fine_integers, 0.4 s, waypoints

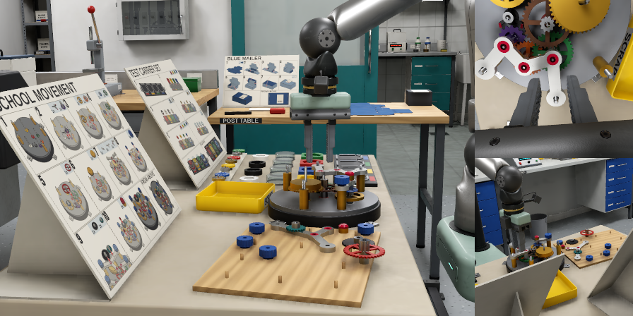R 401 138 97, 0 1 -100, 99 11 0, 27. Base. Camera 410 1383 337, 12 -97 -19, -99 -12 -2
40068,13816,9667,-20972,-23364,-88,2742,0,0,0

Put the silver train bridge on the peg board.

40160,13443,7957,-21187,-23278,-7,2742,2,-1,0
